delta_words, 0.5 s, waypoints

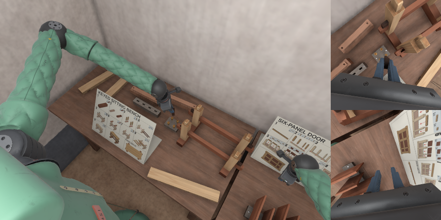R 550 992 281, 10 99 10, 70 -14 70, 29. L 29 969 644, 34 94 4, 7 2 -100, 12. Base. Camera 1193, -1 83 55, 100 1 0

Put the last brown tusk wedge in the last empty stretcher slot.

R right 0 L right 38 down 9 near 42 cw 33 tipleft 1 close 12 B500500500
